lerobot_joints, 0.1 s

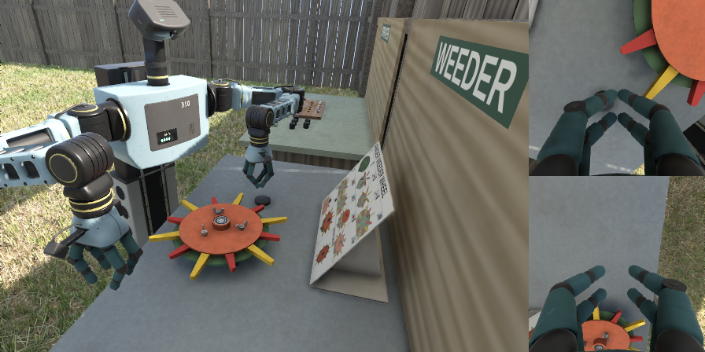R joints 88 80 -75 104 -88 102 1, 434 -408 198, 2 -1 -100, -92 -39 -1, 30, tips 19 -23 131, 19 23 131, -19 23 131, -19 -23 131. L joints 84 55 -85 136 -92 92 -42, 330 148 120, 0 0 -100, -53 -84 0, 0, tips 19 9 131, 19 -7 131, -19 -8 131, -19 9 131. Torso joints 677. Base. Camera 898 -578 619, -53 71 -46, 79 61 3
{"right_j1.pos": 87.9, "right_j2.pos": 79.8, "right_j3.pos": -74.7, "right_j4.pos": 103.9, "right_j5.pos": -88.3, "right_j6.pos": 102.1, "right_j7.pos": 1.4, "right_grip.pos": 27, "right_thumb_x.pos": 18.6, "right_thumb_y.pos": -22.8, "right_thumb_z.pos": 131.1, "right_index_x.pos": 18.6, "right_index_y.pos": 23.1, "right_index_z.pos": 130.9, "right_middle_x.pos": -18.6, "right_middle_y.pos": 22.8, "right_middle_z.pos": 131.0, "right_ring_x.pos": -18.6, "right_ring_y.pos": -22.8, "right_ring_z.pos": 131.0, "left_j1.pos": 84.3, "left_j2.pos": 54.7, "left_j3.pos": -85.4, "left_j4.pos": 135.6, "left_j5.pos": -92.5, "left_j6.pos": 92.5, "left_j7.pos": -41.6, "left_grip.pos": 0, "left_thumb_x.pos": 19.0, "left_thumb_y.pos": 8.7, "left_thumb_z.pos": 131.0, "left_index_x.pos": 18.6, "left_index_y.pos": -6.8, "left_index_z.pos": 131.0, "left_middle_x.pos": -18.6, "left_middle_y.pos": -7.7, "left_middle_z.pos": 130.9, "left_ring_x.pos": -18.6, "left_ring_y.pos": 9.1, "left_ring_z.pos": 130.5, "t1.pos": 677.5, "forward.pos": 0.0, "left.pos": 0.0, "turn_left.pos": 0.0}

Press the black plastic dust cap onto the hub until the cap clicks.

{"right_j1.pos": 87.9, "right_j2.pos": 79.8, "right_j3.pos": -74.6, "right_j4.pos": 104.0, "right_j5.pos": -88.3, "right_j6.pos": 102.2, "right_j7.pos": 1.5, "right_grip.pos": 26, "right_thumb_x.pos": 18.6, "right_thumb_y.pos": -22.9, "right_thumb_z.pos": 131.1, "right_index_x.pos": 18.6, "right_index_y.pos": 22.6, "right_index_z.pos": 130.8, "right_middle_x.pos": -18.6, "right_middle_y.pos": 22.1, "right_middle_z.pos": 130.6, "right_ring_x.pos": -18.6, "right_ring_y.pos": -22.6, "right_ring_z.pos": 130.8, "left_j1.pos": 83.1, "left_j2.pos": 57.0, "left_j3.pos": -86.3, "left_j4.pos": 136.8, "left_j5.pos": -94.2, "left_j6.pos": 91.4, "left_j7.pos": -41.7, "left_grip.pos": 27, "left_thumb_x.pos": 19.0, "left_thumb_y.pos": 27.5, "left_thumb_z.pos": 131.0, "left_index_x.pos": 18.6, "left_index_y.pos": -29.4, "left_index_z.pos": 131.1, "left_middle_x.pos": -18.6, "left_middle_y.pos": -29.3, "left_middle_z.pos": 130.9, "left_ring_x.pos": -18.6, "left_ring_y.pos": 29.7, "left_ring_z.pos": 130.5, "t1.pos": 677.4, "forward.pos": -0.1, "left.pos": 0.0, "turn_left.pos": 0.0}
